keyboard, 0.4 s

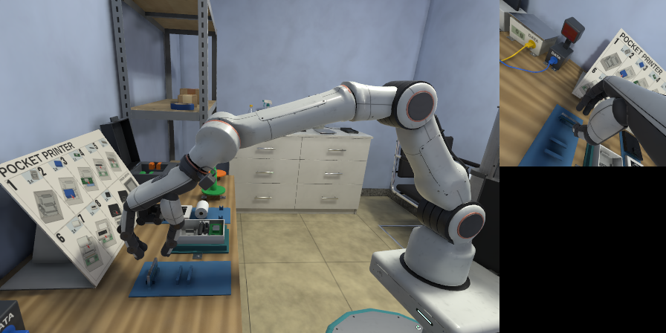R -199 355 497, -5 100 1, -100 -5 -6, 32, tips 21 40 176, 33 93 178, 9 93 178, -14 57 94, -30 56 84. Camera 426, 1 30 95, 100 -4 0

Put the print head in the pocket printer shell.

> a2 f27 s12 x15 thumb 0 7 0 index 0 -10 0 middle 0 -8 0
